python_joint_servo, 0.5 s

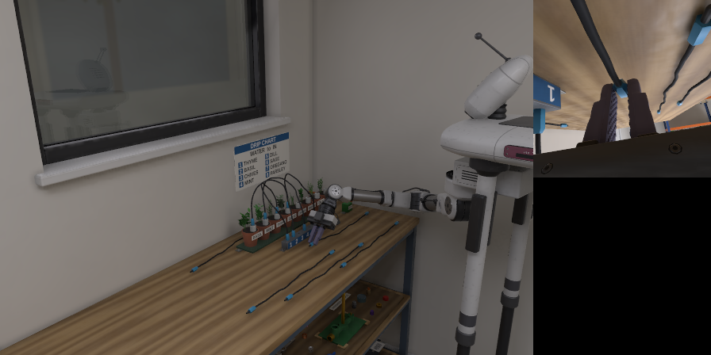R joints 41 72 -83 97 106 -69 127, 728 224 903, -15 68 -71, -98 -22 -1, 13. Torso joints 649. Base. Camera -434 1386 1660, 75 -60 -28, -63 -77 -3
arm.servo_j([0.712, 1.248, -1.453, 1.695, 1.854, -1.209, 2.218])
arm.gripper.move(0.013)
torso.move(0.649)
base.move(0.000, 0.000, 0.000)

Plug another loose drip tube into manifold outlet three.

arm.servo_j([0.682, 1.284, -1.440, 1.672, 1.866, -1.256, 2.201])
arm.gripper.move(0.000)
